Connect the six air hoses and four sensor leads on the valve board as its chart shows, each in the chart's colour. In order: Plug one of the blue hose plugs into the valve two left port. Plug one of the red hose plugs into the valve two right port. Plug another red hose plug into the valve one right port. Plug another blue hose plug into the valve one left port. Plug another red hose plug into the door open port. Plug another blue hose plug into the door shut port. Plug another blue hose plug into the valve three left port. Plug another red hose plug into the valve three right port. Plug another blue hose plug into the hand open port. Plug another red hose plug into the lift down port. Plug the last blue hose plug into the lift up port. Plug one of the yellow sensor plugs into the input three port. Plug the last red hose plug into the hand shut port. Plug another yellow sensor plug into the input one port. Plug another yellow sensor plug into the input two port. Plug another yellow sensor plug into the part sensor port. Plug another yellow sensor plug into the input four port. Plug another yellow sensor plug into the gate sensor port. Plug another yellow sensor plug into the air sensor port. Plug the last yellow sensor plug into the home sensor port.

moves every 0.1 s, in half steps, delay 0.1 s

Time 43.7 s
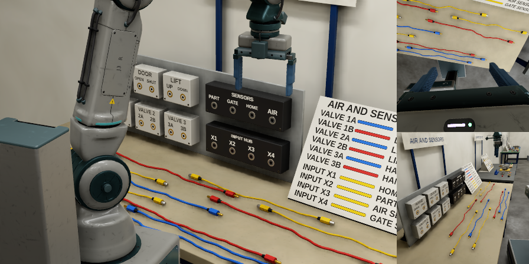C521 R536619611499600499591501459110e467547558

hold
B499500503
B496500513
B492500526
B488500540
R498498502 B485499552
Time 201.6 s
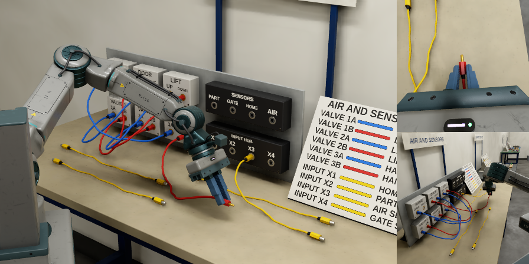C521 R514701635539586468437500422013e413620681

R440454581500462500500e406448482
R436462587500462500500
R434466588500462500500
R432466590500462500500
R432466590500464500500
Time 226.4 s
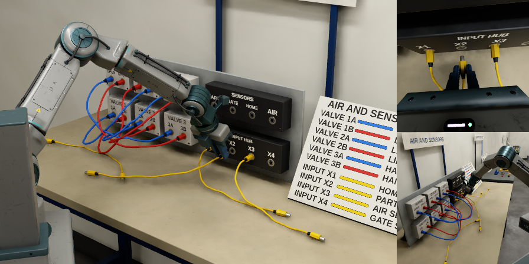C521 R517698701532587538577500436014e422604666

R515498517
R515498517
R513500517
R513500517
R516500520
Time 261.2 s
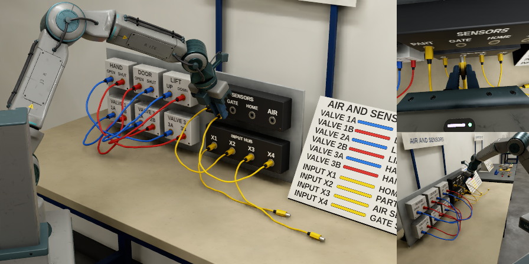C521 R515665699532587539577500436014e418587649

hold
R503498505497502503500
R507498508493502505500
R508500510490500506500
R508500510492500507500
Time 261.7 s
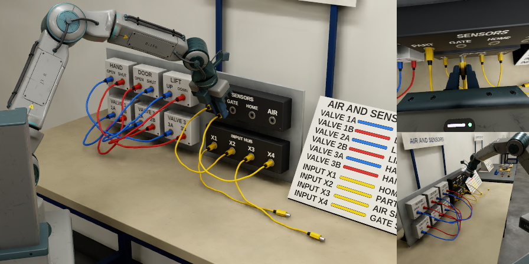C521 R516665700530588536577500436014e418588651

R512498513
R515500517
R515500517
R515500516
R513500517
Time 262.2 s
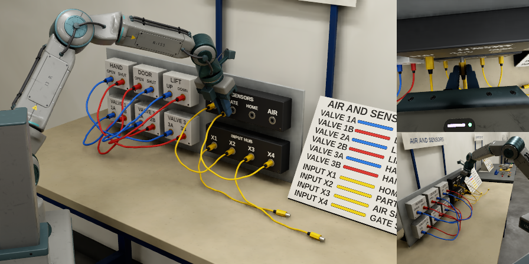C521 R519665704528590533577500436014e422593655

R512500519
R516500522
R516500522
R514500519
R511500515
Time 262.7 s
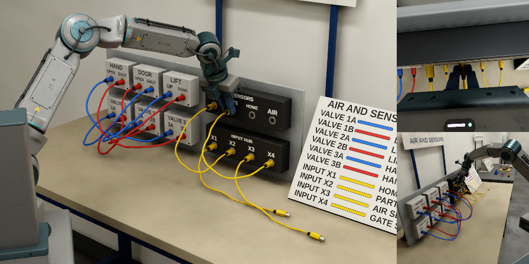C521 R521665706527591532576500436014e425596657

R508500510
R505500505
R502500502
R498500500
hold
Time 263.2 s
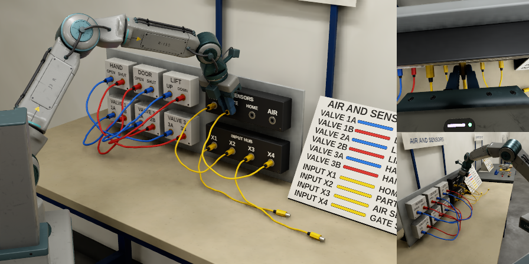C521 R521665706527590533577500436014e425596657

hold
R498500500500498500511
hold
hold
hold
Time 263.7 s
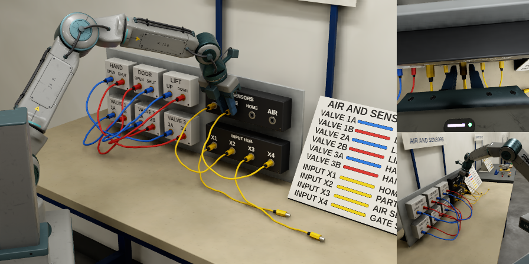C521 R521665706528590533577500436025e424595656

R499496496
R490480481
R481464463500502500500
R487462446500512500500
R502476435500524500500e475478484
R521496433500532500500e484492497
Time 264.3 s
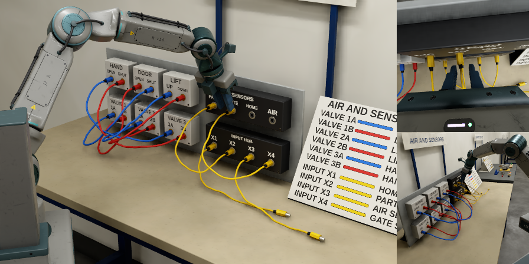C521 R519659699529590533575500434025e420590652

R533508431500538498500e497500503
R542516429500540498500e506508510
R544520430502540498500e512514513
R543524432502540498500
R543526432500540498500
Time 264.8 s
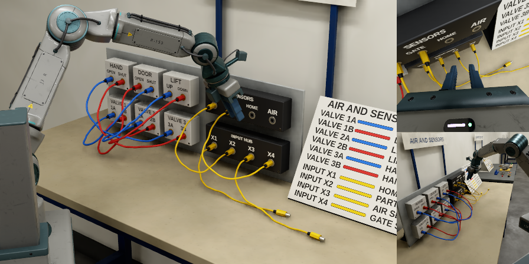C521 R527661681539589522549500413025e420590653

R544530428500540498500
R545534426500540500500
R547538424500540498500
R547540426500538498500
R547544424498540498500
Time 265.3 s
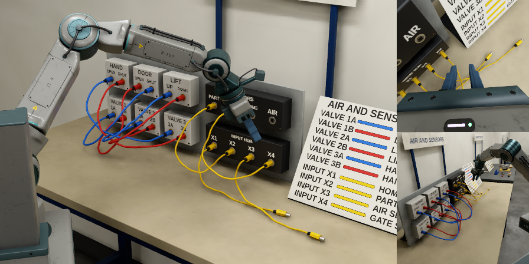C521 R539670662545589507514501401025e427597657

R548546420498540498500e547552520
R550550419500540498500e554556514
R553548413501540496500e560558507
R554546409498538498500e564560497
R556546410498536498500e568564490
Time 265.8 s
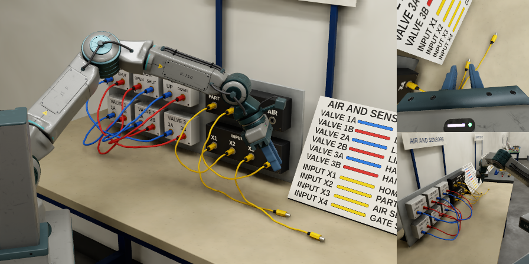C521 R552682641546588490477500403025e440610660

R557546408498536498500e569566482
R554548409498534498500e569566474
R550550419498530498500e564566471
R542552429501524496500e555560471
R532548448501520496500
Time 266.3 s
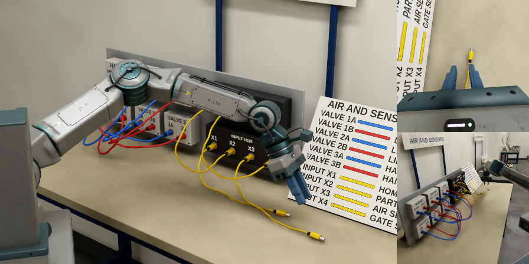C521 R566695617541587474448499415025e458628655

R520538465498514498500
R510522484
R503508495500502500500
hold
hold
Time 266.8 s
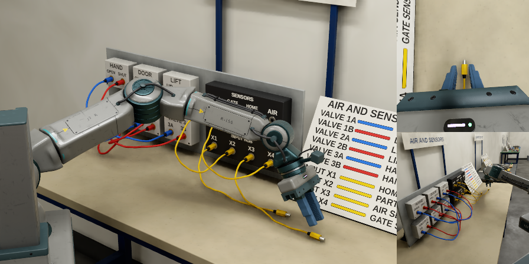C521 R571703609539587469439500421025e465636651

R498518500500506500500
R496534499500510500500
R498540500500510500500
R498532500500508498500
R498526500
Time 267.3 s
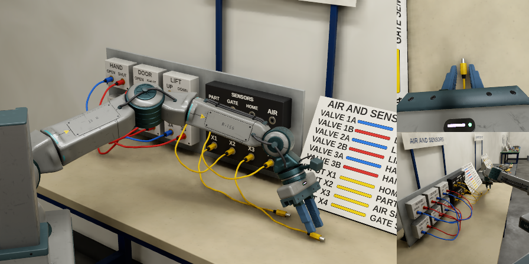C521 R571709609537587467435500424025e466640652

R500522502
R500512500
R500504498
hold
R500500498500500500475
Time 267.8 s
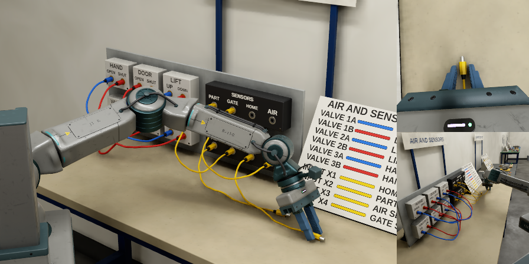C521 R571713609538586467433500426025e466643652

hold
hold
hold
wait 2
R494476507500496500500
R489454512500492500500
